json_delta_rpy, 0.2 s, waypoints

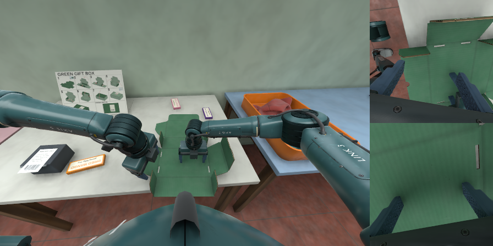R 443 -36 15, 1 0 -100, 1 -100 0, 98. L 347 122 145, 19 -5 -98, 94 -27 20, 85. Base. Head 0 41. Camera 111 0 543, 75 0 -66, 0 -100 0

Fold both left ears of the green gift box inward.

{"right": {"position": {"x": -1.0, "y": -0.5, "z": -13.0}, "rotation": {"roll": 0.0, "pitch": 0.2, "yaw": 0.0}}, "left": {"position": {"x": -8.5, "y": 3.0, "z": -8.0}, "rotation": {"roll": 0.0, "pitch": 0.0, "yaw": 9.3}, "grip": 0.83}, "base": {"forward": 0.0, "left": -0.2, "turn_left": 0.0}}
